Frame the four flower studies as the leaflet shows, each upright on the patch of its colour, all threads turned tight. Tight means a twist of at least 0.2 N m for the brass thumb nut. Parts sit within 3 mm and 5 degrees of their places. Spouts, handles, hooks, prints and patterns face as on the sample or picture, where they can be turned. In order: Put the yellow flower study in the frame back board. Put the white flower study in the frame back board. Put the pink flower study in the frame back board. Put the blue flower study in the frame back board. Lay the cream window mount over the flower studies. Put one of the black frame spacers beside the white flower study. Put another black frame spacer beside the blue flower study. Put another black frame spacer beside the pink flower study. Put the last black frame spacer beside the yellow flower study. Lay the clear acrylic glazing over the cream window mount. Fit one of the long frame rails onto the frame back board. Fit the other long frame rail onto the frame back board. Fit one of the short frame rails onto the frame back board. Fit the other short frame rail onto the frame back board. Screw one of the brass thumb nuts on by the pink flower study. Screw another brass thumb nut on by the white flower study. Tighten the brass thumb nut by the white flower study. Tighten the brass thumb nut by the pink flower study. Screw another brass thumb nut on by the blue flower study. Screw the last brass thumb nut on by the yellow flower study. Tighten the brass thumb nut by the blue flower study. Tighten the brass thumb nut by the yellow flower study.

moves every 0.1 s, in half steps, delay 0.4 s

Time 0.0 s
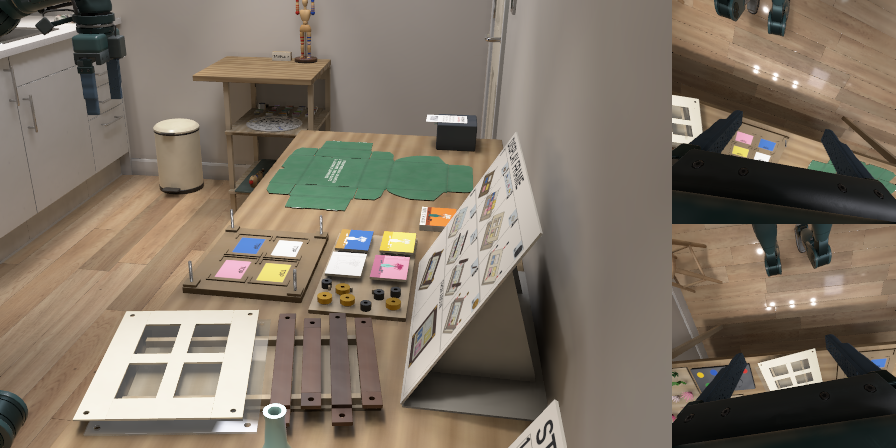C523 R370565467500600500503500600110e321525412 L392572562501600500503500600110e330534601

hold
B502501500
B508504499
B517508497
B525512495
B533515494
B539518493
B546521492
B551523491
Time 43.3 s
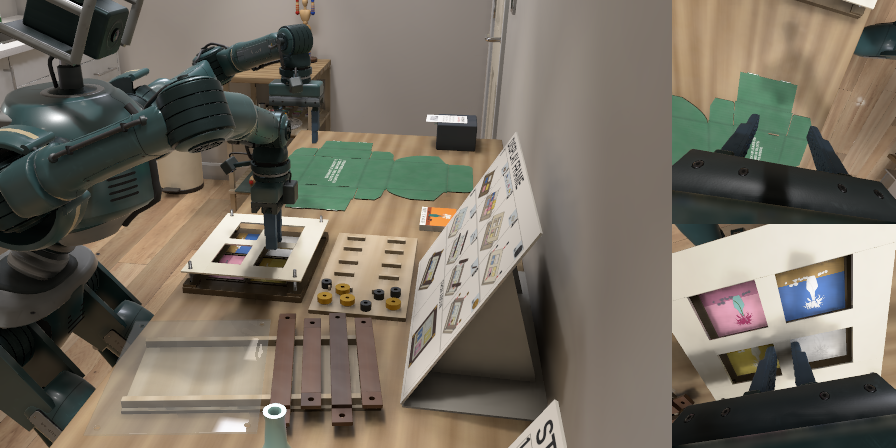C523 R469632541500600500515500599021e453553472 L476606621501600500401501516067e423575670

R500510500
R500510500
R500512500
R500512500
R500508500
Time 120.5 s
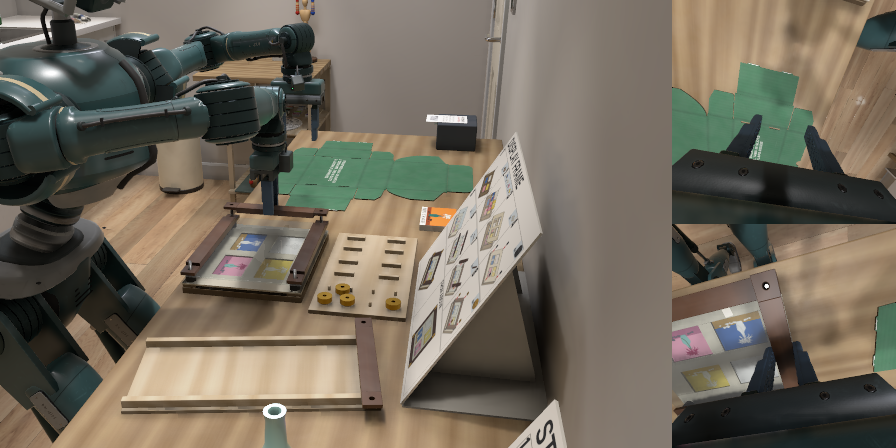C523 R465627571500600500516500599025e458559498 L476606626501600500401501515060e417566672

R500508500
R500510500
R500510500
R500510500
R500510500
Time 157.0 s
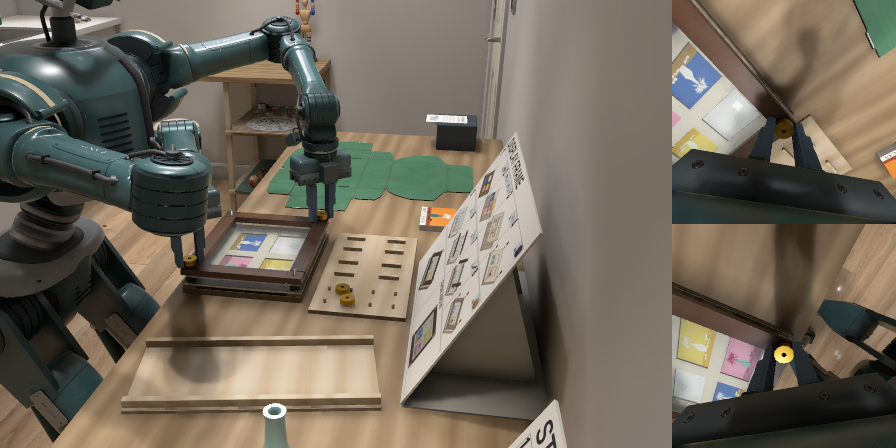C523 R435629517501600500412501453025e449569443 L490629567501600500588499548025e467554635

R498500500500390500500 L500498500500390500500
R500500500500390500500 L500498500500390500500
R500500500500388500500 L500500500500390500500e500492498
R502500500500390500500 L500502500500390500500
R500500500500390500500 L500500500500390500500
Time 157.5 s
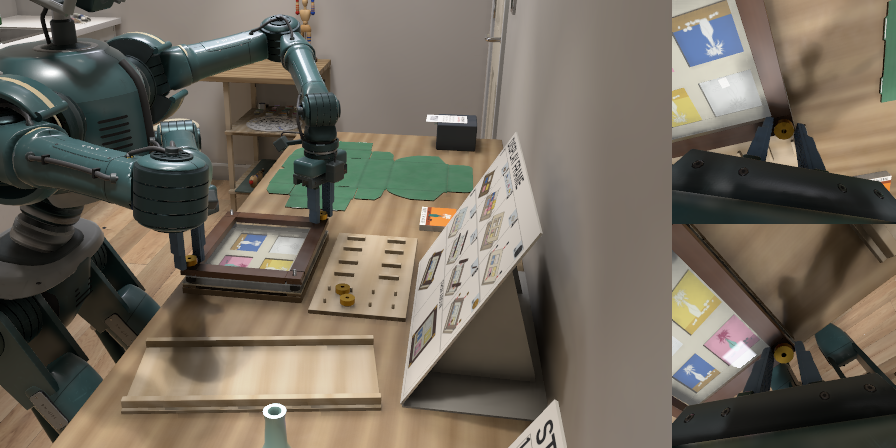C523 R435629517501600500449500414030e450567443 L490629567500600500550499587031e467553635

R500500500500390500500 L500500500500390500500e500492498
R500500500500388500500 L500500500500390498500
R500500500500388500500e501486504 L500500500500390498500
R500500500500390500500 L500500500500388500500
R500500500500390500500 L500500500500390500500
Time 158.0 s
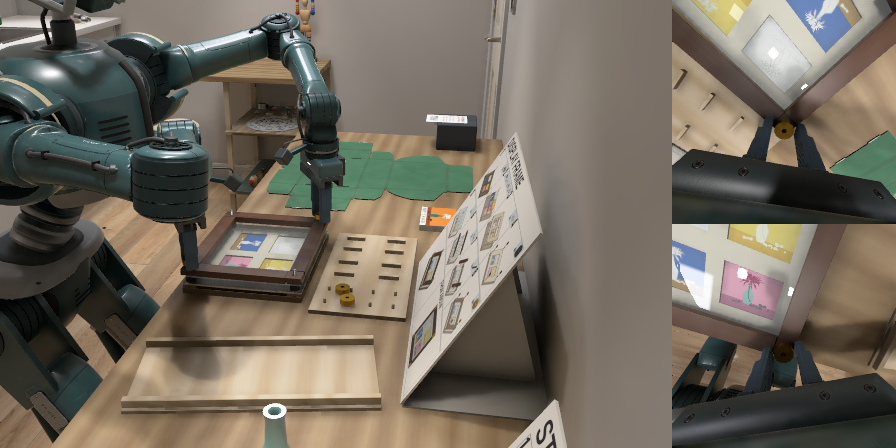C523 R435629517501600500549500413030e450565444 L490629567500600500451500587031e467552635

R500500500500388500500 L500500500500390500500e499490496
R500500500500390500500 L500500500500390500500
R500500500498390500500 L500498500500388500500
R500500500498390500500e503490504 L500500498500390500500
R500500500500390500500 L500500500500390500500e501488492
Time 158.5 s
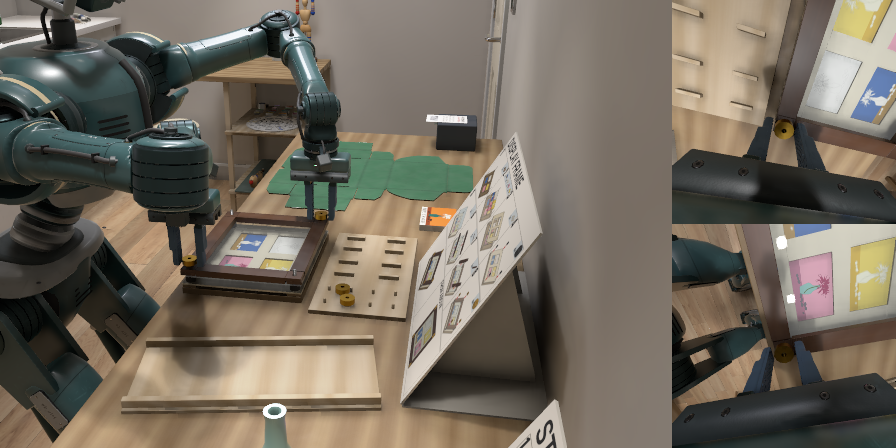C523 R435629517501600500600499499030e450563444 L490629567500600500400500502031e466551634

R500500500500390500500 L500500500500390500500
R500500500500388500500 L500500500500390500500
R500500500500388500500e500490498 L500500500500390500500
R500500500500388500500 L500500500502390500500
R500500500500390500500 L500500500502390500500e501488492
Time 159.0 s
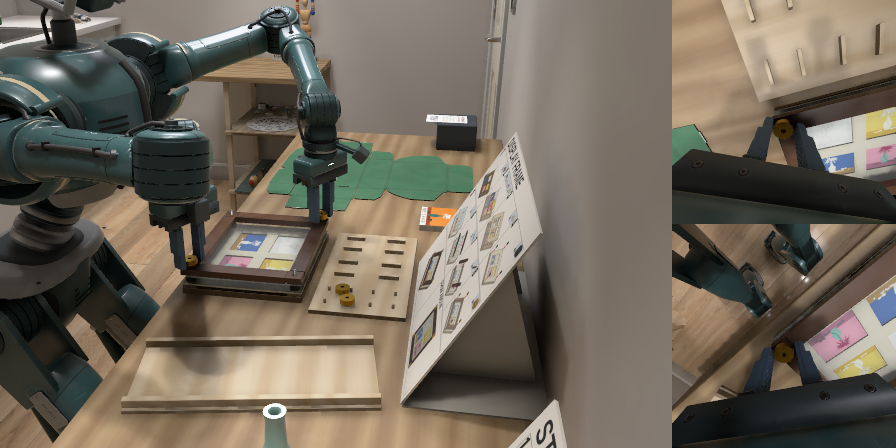C523 R435629517501600499552500585030e450561445 L490629567500600500448500415031e466548633

R500500500500390500500 L500500500500388500500
R500500500498390500500 L500500500500390500500
R500500500498388500500 L498500500500390500500e499488494
R500500500500388500500 L500500500500390500500
R500500500500396500500 L500500500500396500500
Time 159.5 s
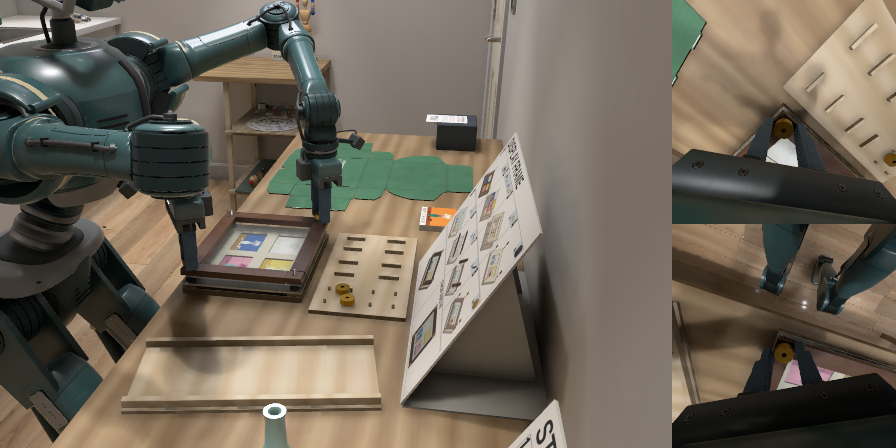C523 R435629517501600500452501588030e450559445 L490629567500600500547500412031e466546632

R500500500500436500500 L500500500500436500500
L500500500500478500500
hold
R500500500500500500500
hold
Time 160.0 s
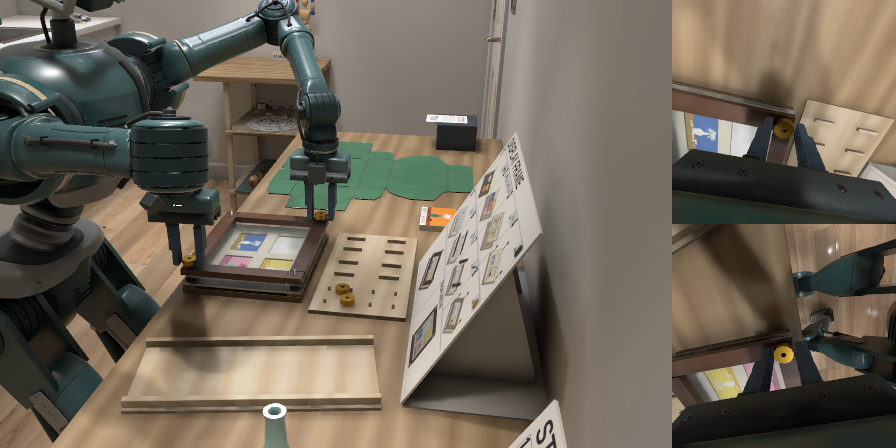C523 R435629517501600500400501505030e450558445 L490629567500600500600500494031e466543631

hold
R500500500500546500489e500494502 L500500500500546500489
R500500500500592500500 L500500500500592500500
R500500500500610500500 L500500500500608500500e500506502
R500500500500612500500 L500500500500610500500
R500500500500610500494 L500500500500610500500
R500500500500610500500e500502500 L500500500500610500494
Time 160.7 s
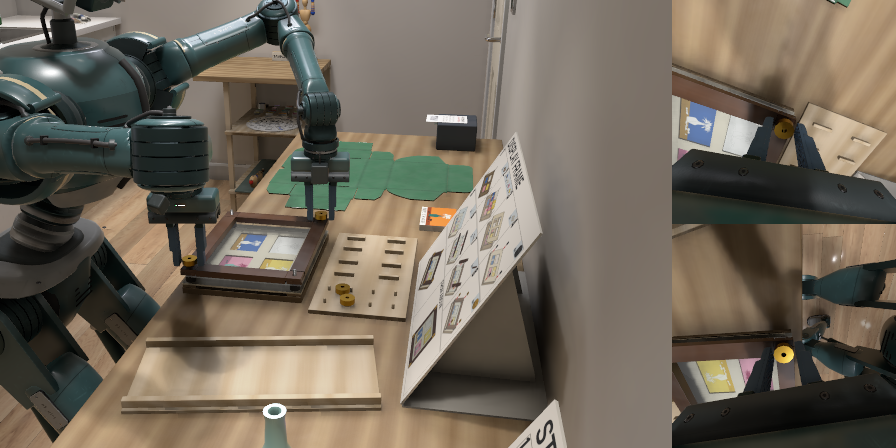C523 R435629517501600500400501509026e450557445 L490629567500600500599500490030e466543631

R500500500500612500500 L500500500500612500500
R500500500500612500500 L502500500500612500500e501506504
R500500500500610500500 L502500500500610500500
R500500500500610500500 L502500500500610500500
R500500500502610500500 L502500500500610500500e500506502
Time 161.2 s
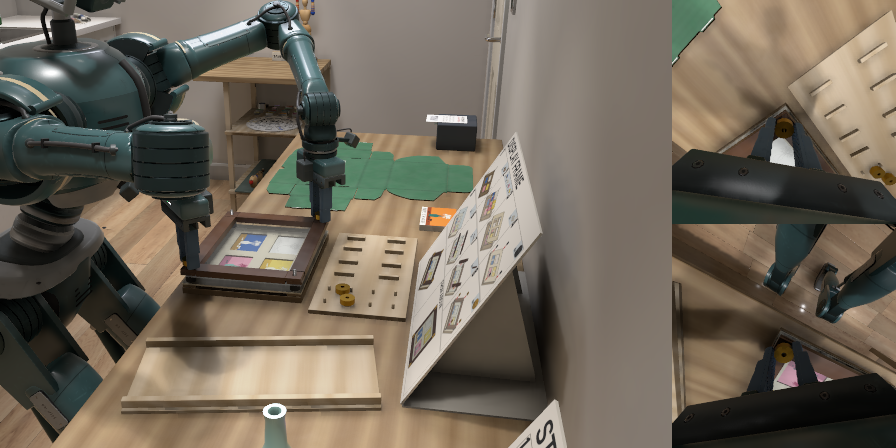C523 R435629517501600499456501590025e450559445 L490629567500600500543500410025e466546632

R500500500502610500500e498502498 L502500498498610500500
R500500500500610500500 L502500498498610500500
R500500500500612500500 L502500498498610500500
R500500500500612500500 L500500498500610500500
R500500500500610500500 L500500498500610500500e500506502
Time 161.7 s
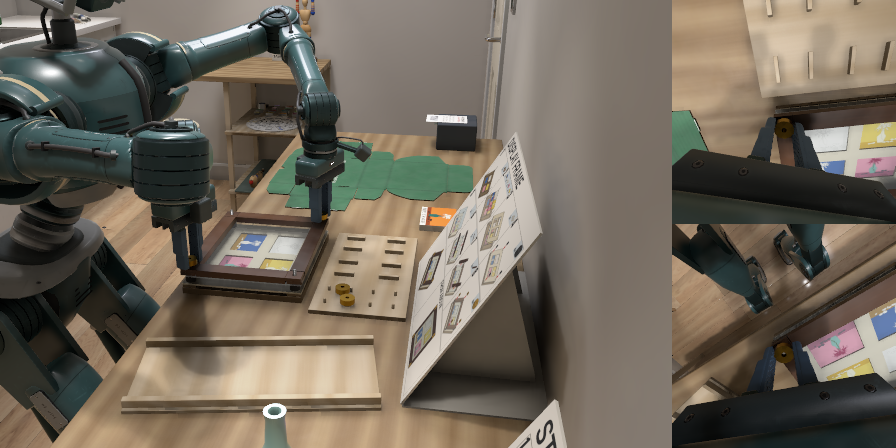C523 R435629517500600500556500583025e450561444 L490629567500600501443501418025e466548633

R500500500500612500500 L500502498498612500500
R500500500500610500500e500504500 L500502498498610502500e500502500
R500500500500610500500 L500502498500610502500
R500500500500610500500 L500502498500610500500
R500500500500612498500 L500502498498610500500
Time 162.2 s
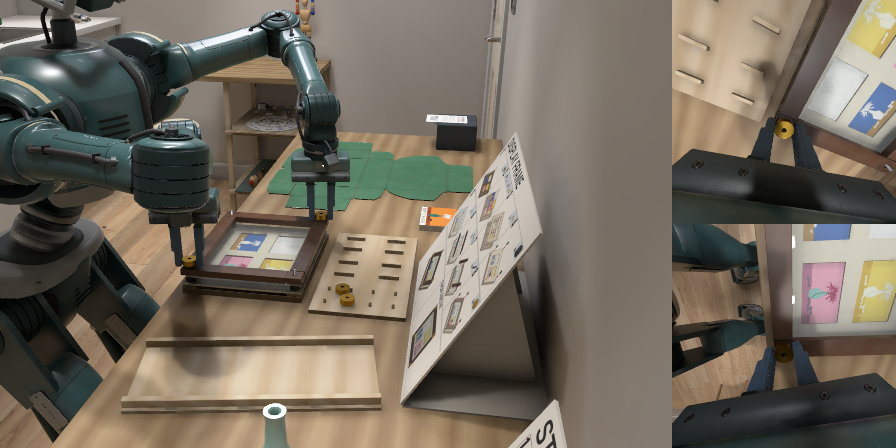C523 R435629517500600500600500494025e450563444 L490629567501600501400501506025e466550634

R500500500500612500500e500506500 L498502498498610500500e500502500
R500500500500612500500 L498502498500612500500
R500500500500610500500 L498500498500610500500
R500500500500610500500 L498500498500610502500
R500500500500612500500e500506498 L498500500500612502500
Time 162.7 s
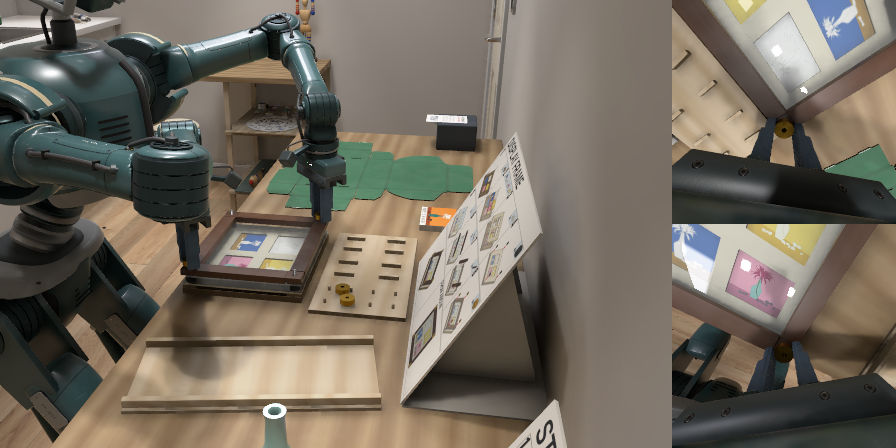C523 R435629517501600500545499411025e450566444 L490629567501600500455500589025e466552635

R500500500500610500500 L498502500500610502500e500504502
R500500500500604500500 L498502500500604500500
R500500500500566500500 L498500500500566500500
hold
hold
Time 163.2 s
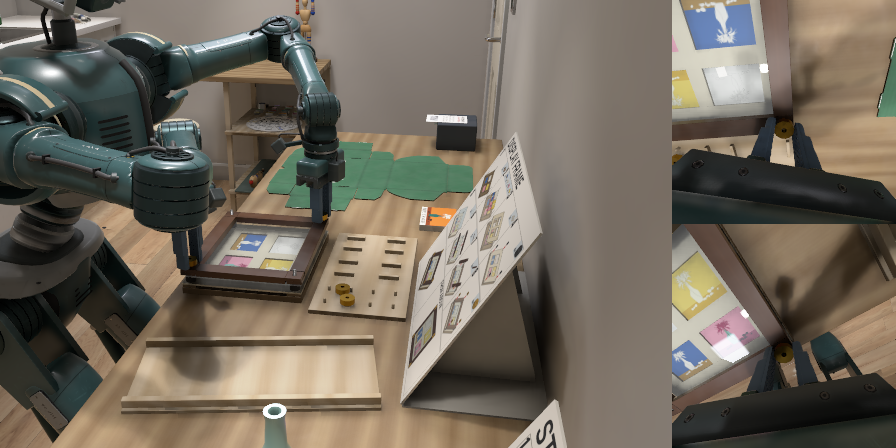C523 R435629517500600500445500416025e450568443 L490629567501600500554500584025e466554635

hold
R500500500500454500510 L500500500500454500510e501492494
R500500500500408500506 L500500500500408500507
R500500500500390500500 L500500500500390500500
R500500500500390500500 L500500500500390500500
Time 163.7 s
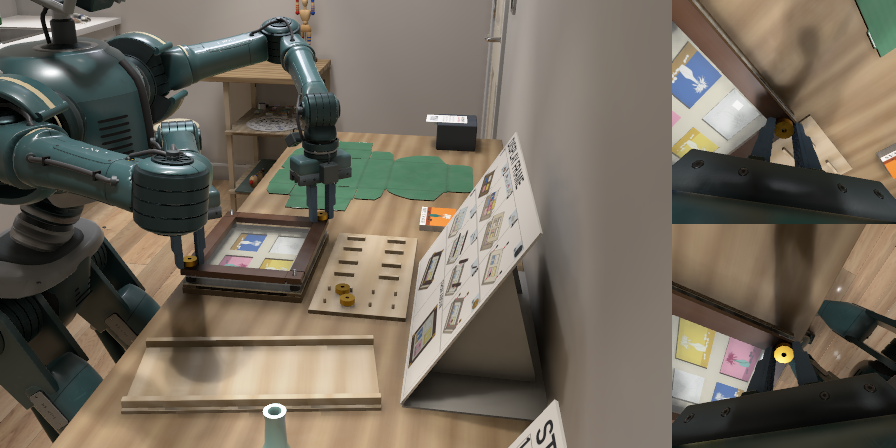C523 R435629517500600500412500452025e450569443 L490630567501600500588499548025e466554636

R500500500500390500500e502484502 L500500500500390500500e500496500
R500500500500390500500 L500500500500390500500
R500500500500390500500 L500500500500390500500e500492498
R500500500500388500500 L500502500500390500500
R500500500500388500500 L500500500500390500500e499488496
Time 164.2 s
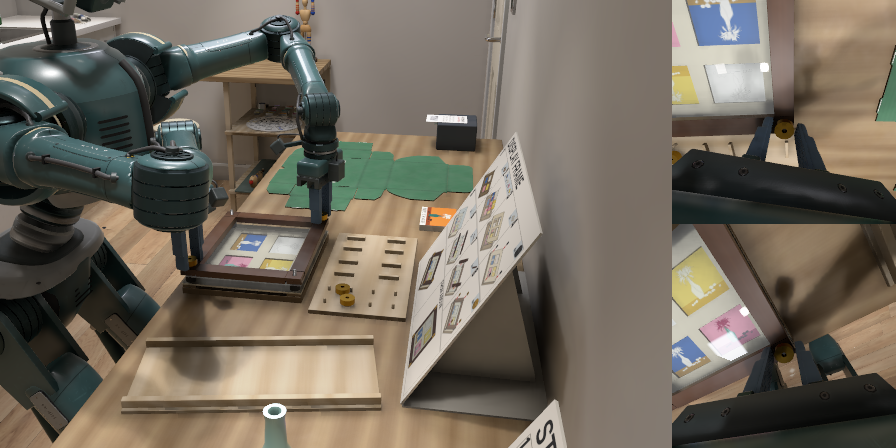C523 R435629517500600500468500405031e450568443 L490630567501600500531500595032e466553635

R500500500500388500500 L500500500500388500500
R500500500500390500500 L500498500500388500500
R500500500500390500500e500486502 L500500500500390500500
R500500500500390500500 L500500500500390500500
R500500500500390500500 L500500500500390500500e499490496
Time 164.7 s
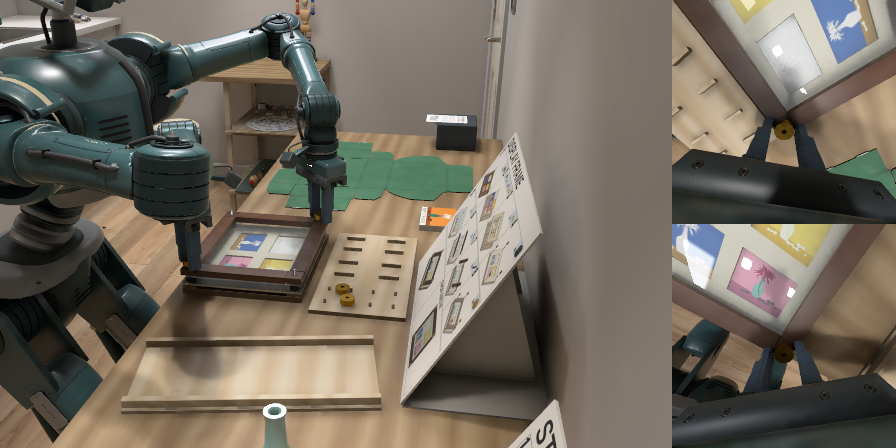C523 R435630517501600500566499425031e450565444 L490630567500600500434500575032e467551634

R500500500500388500500 L500500500500390500500
R500500500500390500500 L500500500502390500500
R500500500498390500500 L500500500502390500500
R500500500498390500500e501488504 L500500500500390498500e500490498
R500500500500390500500 L500500500500390498500
